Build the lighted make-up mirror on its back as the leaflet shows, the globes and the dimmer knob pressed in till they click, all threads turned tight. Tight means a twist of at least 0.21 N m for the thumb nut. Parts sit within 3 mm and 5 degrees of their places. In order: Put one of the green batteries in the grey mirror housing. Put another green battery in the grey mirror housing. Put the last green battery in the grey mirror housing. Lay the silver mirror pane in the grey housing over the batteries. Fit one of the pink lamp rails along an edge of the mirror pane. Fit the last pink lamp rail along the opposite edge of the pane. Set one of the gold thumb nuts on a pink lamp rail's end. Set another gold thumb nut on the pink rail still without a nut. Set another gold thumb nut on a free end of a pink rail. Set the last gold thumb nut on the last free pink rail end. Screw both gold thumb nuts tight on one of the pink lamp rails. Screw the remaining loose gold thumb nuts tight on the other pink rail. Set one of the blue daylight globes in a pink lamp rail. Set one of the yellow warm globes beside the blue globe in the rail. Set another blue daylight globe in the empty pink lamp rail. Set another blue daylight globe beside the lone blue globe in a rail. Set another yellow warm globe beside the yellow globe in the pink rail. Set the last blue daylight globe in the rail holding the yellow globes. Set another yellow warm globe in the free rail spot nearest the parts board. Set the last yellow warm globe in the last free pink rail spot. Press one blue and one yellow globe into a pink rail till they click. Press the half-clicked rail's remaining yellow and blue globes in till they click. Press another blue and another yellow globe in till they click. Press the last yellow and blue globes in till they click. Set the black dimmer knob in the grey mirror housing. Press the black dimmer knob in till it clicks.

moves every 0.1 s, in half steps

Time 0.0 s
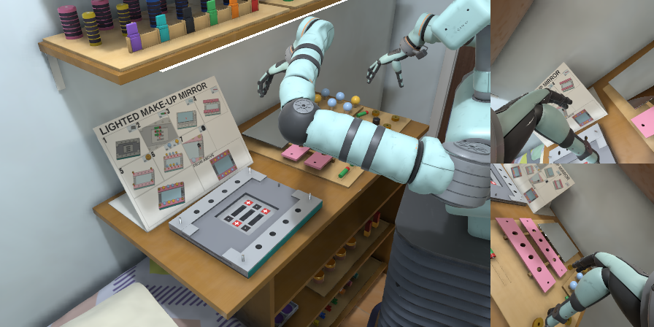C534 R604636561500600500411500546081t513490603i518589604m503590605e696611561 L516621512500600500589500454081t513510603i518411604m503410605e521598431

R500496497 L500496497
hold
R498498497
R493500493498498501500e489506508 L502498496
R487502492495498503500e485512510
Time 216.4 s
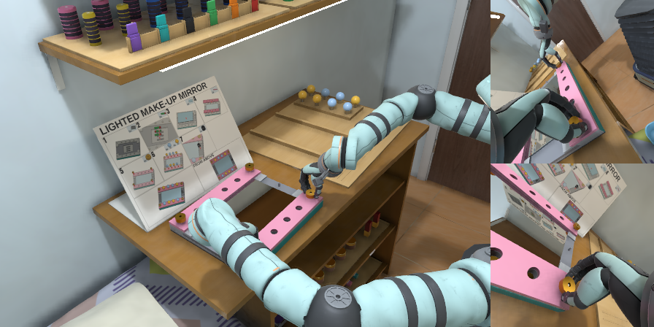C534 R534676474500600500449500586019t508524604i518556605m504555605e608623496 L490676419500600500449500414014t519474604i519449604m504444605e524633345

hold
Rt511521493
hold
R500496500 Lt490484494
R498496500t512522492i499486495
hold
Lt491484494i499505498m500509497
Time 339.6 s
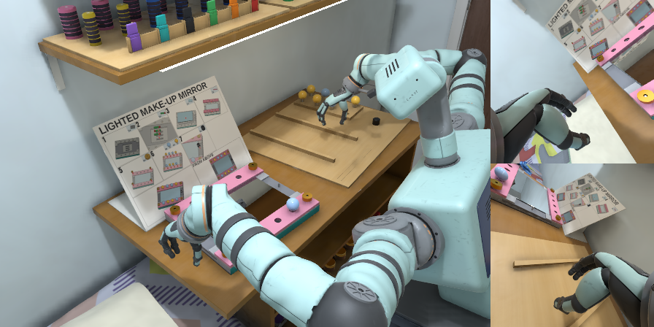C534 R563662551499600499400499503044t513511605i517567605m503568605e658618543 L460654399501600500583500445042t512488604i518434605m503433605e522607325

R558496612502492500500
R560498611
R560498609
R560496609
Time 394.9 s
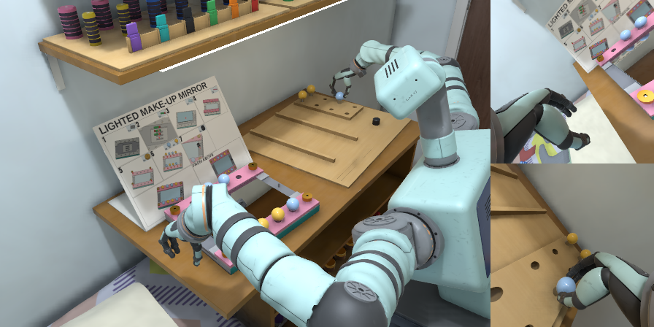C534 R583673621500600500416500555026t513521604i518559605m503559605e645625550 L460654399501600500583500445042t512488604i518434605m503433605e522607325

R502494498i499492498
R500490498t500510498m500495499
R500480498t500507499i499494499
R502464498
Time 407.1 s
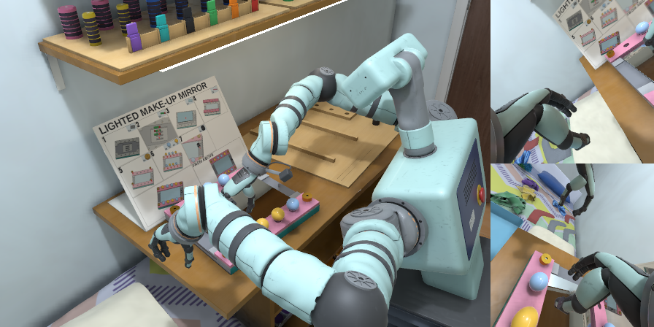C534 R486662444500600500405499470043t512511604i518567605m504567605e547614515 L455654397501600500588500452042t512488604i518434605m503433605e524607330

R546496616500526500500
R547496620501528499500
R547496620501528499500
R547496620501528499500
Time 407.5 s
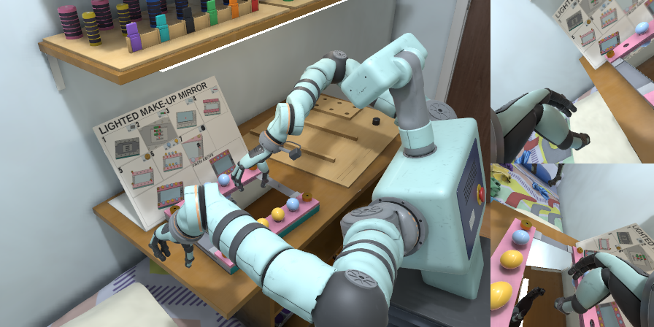C534 R496662470499600499400499491044t512511604i518567605m504568605e560610535 L455654398501600500588500452042t512488604i518434605m503433605e524607329

R547496620501528499500
R547496620501528499500
R547496623501528499500
R547496623500528497500
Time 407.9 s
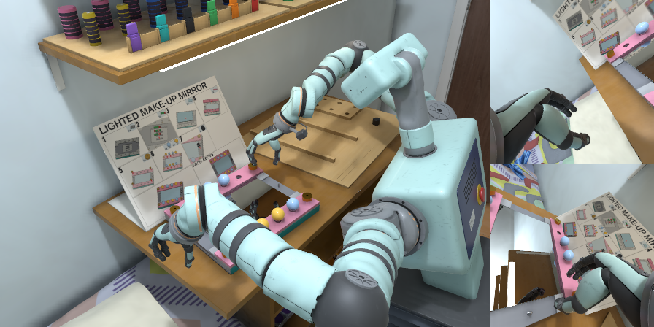C534 R505662497499600500401499512044t512511604i518567605m504568605e578609551 L455654398501600500588500452042t512488604i518434605m503433605e524607329

R547496620500528497500
R547496620501528499500
R548496621501528499500
R547496623501528499500
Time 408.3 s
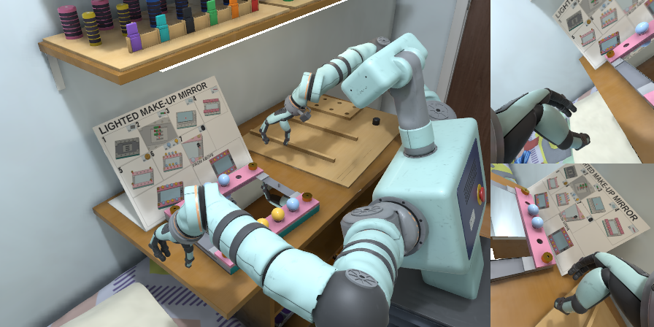C534 R515662523500600499405500533044t512511604i518567605m504568605e599611560 L455654398501600500588500452042t512488604i518434605m503433605e524607329

R546498622501528499500e579508514
R547498620503528500500e572506507
R546494619503528500500e566508504
R547494620501528499500e561508501
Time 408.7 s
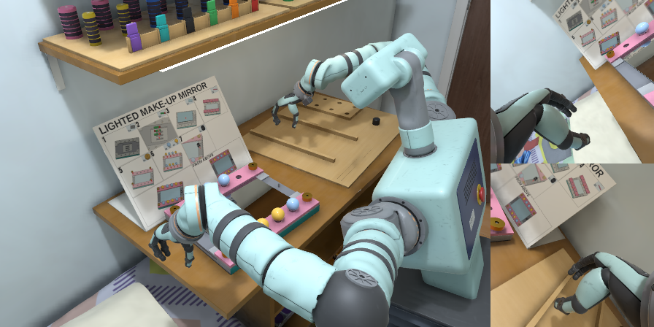C534 R525661551500600500415500552044t512511604i518567605m504568605e616613562 L455654398501600500588500452042t512488604i518434605m503433605e524607329

R547498620500528500500
R546498619500528500500
R546496619501528499500
R546496619503528500500
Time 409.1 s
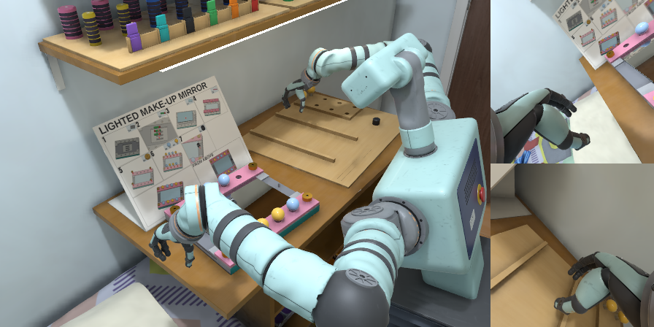C534 R533662574500600499426501567044t512511604i518567605m504568605e627615562 L455654398501600500588500452042t512488604i518434605m503433605e524607330

R546496619503528500500
R544496617503526500500
R544496617503526500500
R544496617501528501500e482502504
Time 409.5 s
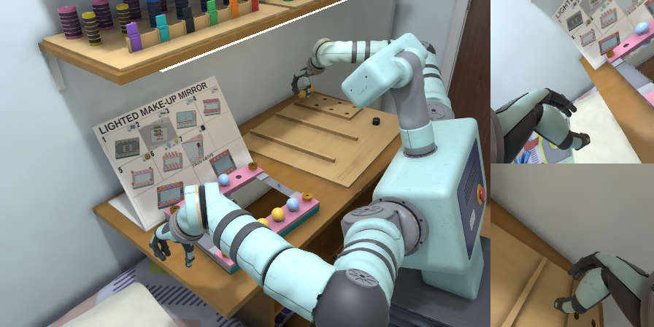C534 R544661605500600500443500582044t512511604i518567605m504568605e629617562 L455654398501600500588500452042t512488604i518434605m503433605e524607330

R544496617501528501500
R544494617503528500500
R541496614501528499500
R537498605503524500500
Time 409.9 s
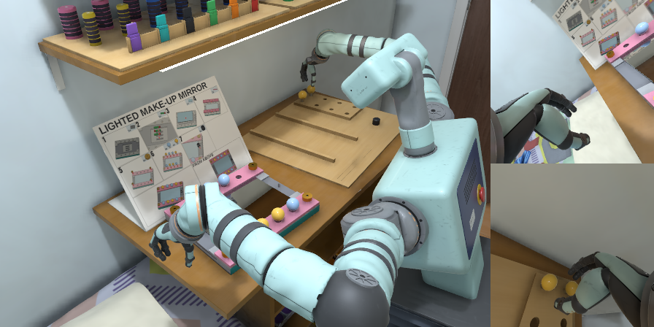C534 R554661631500600499462501593044t512511604i518567605m504568605e621618563 L455653398501600500588500452042t512488604i518434605m503433605e524607330

R526508573503518500500
R514516540503510500500
R504510516503504500500
hold
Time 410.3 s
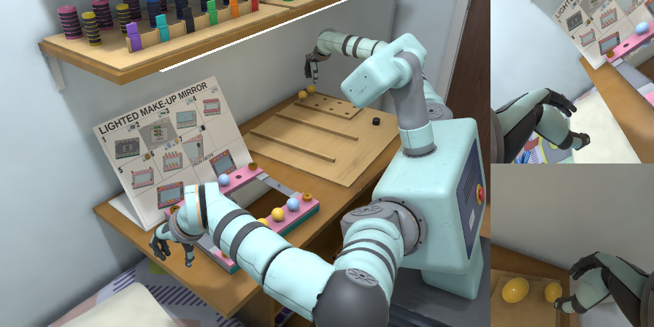C534 R558664643500600499471501596044t512511604i518567605m504568605e614622564 L455654398501600500588500452042t512488604i518434605m503433605e524607330

hold
R500496497
hold
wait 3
R500496494
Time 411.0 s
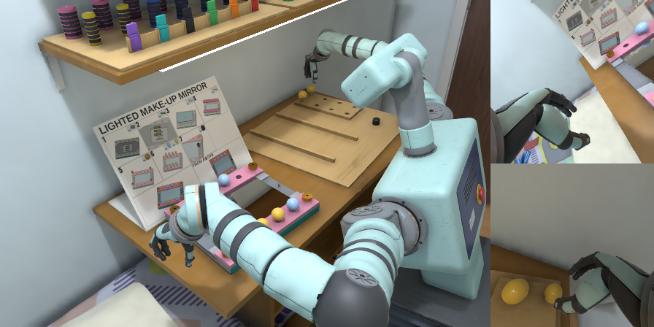C534 R558664643500600500471500596044t512511604i518567605m504568605e614622564 L455654398501600500588500452042t512488604i518434605m503433605e524607329

hold
hold
hold
R501516496
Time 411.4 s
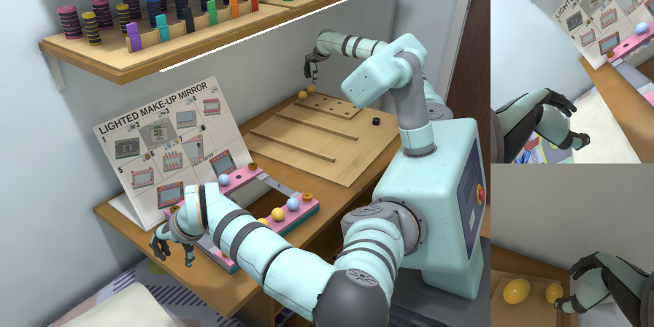C534 R557665642500600500471500596044t512511604i518567605m504568605e615622564 L455654398501600500588500452042t512488604i518434605m503433605e524607330

R501534496
R503538497
R503534497
R503518497
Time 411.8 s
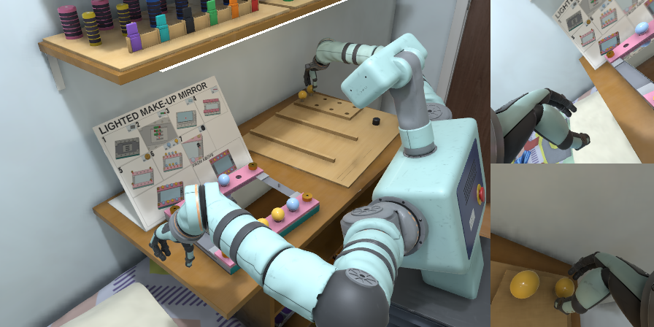C534 R558673642500600500471500596044t512511604i518567605m504568605e616624565 L455654398501600500588499452042t512488604i518434605m503433605e524607330

hold
hold
Rt500503500i500497500m500498500
Rt500509500i500492500m500492500
Rt500512500i500488500m500489500
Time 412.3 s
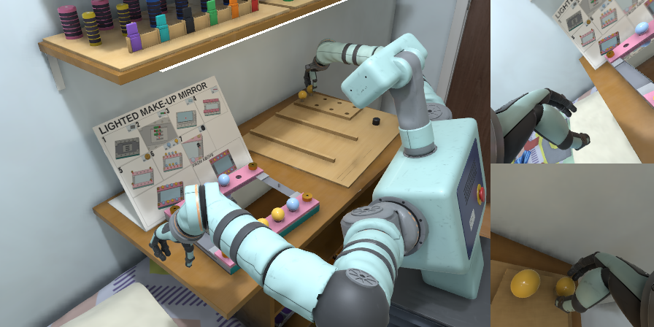C534 R558673642500600500471500596036t512515604i518563605m504564605e616624565 L455654398501600500588500452042t512488604i518434605m503433605e524607330

Rt500508500i500492500
Ri499498500m499500500
Rt501508498i499496499m500500499
Rt501513497i499493498m500498499
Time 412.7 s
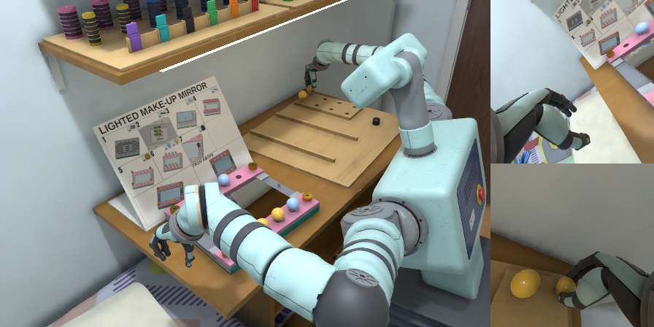C534 R558673642500600500471500596026t512521604i517559605m504560605e616624565 L455654398501600500588500452042t512488604i518434605m503433605e524607330

hold
Rt501512497i500490497m500495499
R501494499i500490498
R501486499
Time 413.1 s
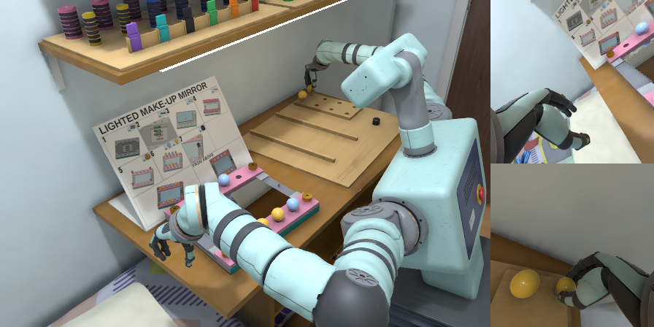C534 R558673642500600500471500596024t512522604i518557605m504558605e616624565 L455654398501600500588500452042t512488604i518434605m503433605e524607330

R500466497
R500446497
R501432496e486476497
R500428492
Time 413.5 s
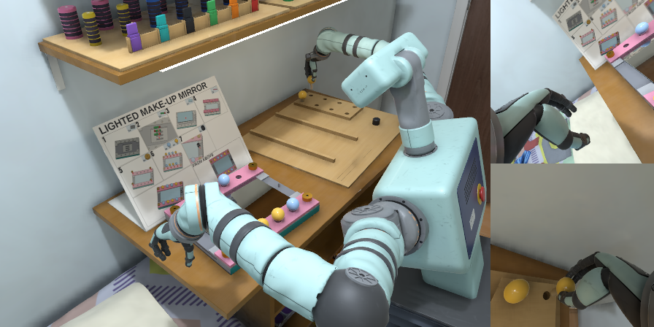C534 R557661642500600500471500596024t512522604i518557605m503558605e615621564 L455653398501600500588500452042t512488604i518434605m503433605e524607329

R484440465
R466460432500498500500
R452476407500496500500
R443490390500496500500
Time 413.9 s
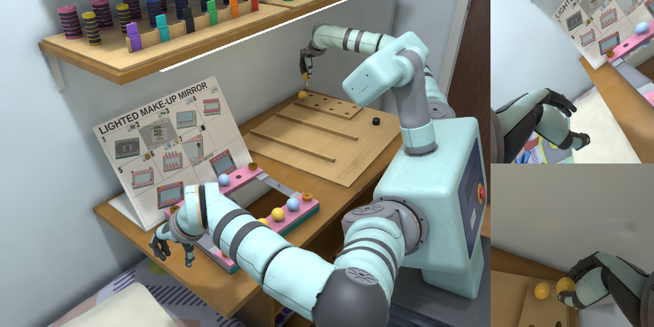C534 R549654626500600501469499595024t512522604i518557605m503558605e619616563 L455654398501600500588499452042t512488604i518434605m503433605e524606329

R442496386500496500500
R440498384497496500500
R440498384497496500500e476484496
R442498383499496499500e469480494
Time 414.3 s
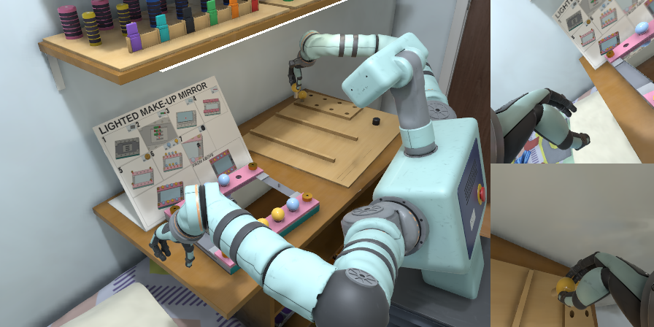C534 R536654600500600501466499594024t512522604i518557605m503558605e619613562 L455654398501600500588499452042t512488604i518434605m503433605e524607330

R442498383499496499500
R440496384499496501500
R442498386499496501500
R442498386497496500500
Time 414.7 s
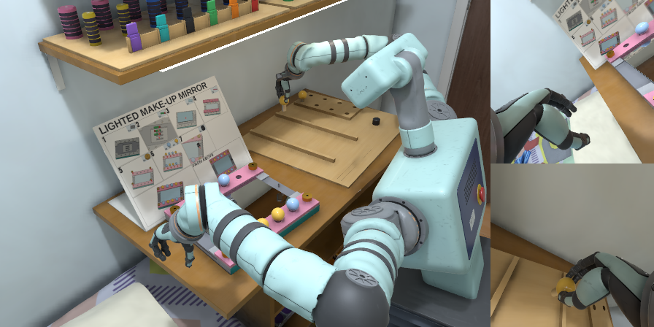C534 R524654578500600501464499593024t512522604i518557605m503558605e609609561 L455654398501600500588500452042t512488604i518434605m503433605e524607329

R442498386497496500500
R443498387500494500500e422474473
R443498387
R443496387499496501500
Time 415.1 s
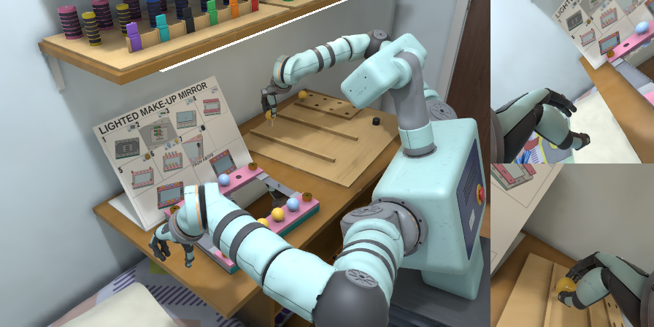C534 R509654549500600501461499592024t512522604i518557605m503558605e592604555 L455654398501600500588499452042t512488604i518434605m503433605e524607330

R443496387497496500500
R442496388497496500500
R442496388500496500500
R445498388501494501500
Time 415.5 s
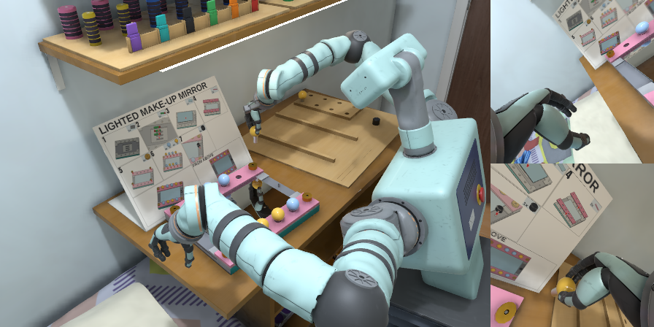C534 R496654524501600501458500591024t512522604i518557605m503558605e573599542 L455654398501600500588499452042t512488604i518434605m503433605e524607330

R445498388
R447500394499496501500
R457510415
R470522442499496501500
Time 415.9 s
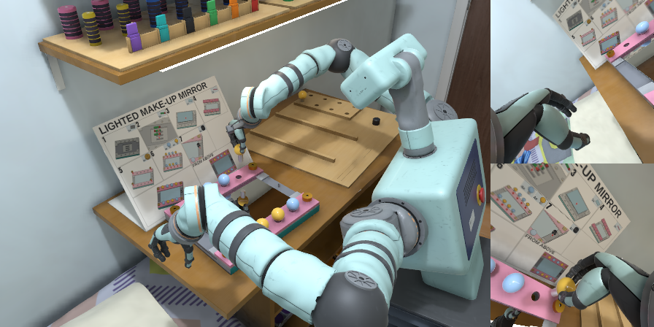C534 R485656502501600501455500590024t512522604i518557605m503558605e558599524 L455654397501600500588500452042t512488604i518434605m503433605e524607330

R487530473
R500532494
R504530501
R504524501499500501500
